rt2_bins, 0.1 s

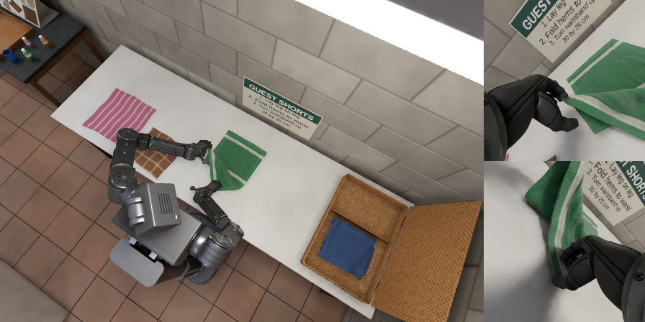R 360 41 14, 5 0 -100, 99 -10 5, 32, tips 12 18 104, 18 63 105, 3 63 105, -10 61 102, -23 63 92. L 488 162 174, 1 -1 -100, -100 0 -1, 44, tips 12 -11 105, 18 -67 105, 3 -68 106, -10 -68 102, -24 -69 92. Base. Camera 94 -281 1583, 30 16 -94, 54 -84 3

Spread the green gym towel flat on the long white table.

0 129 128 128 128 127 128 247 129 137 125 128 123 127 128 125 127 128 128 128 128 127 128 128 128 128 128 128 128 115 128 128 128 128 128 128 128 128 128 128 128 128 128 128 128 128 128 128
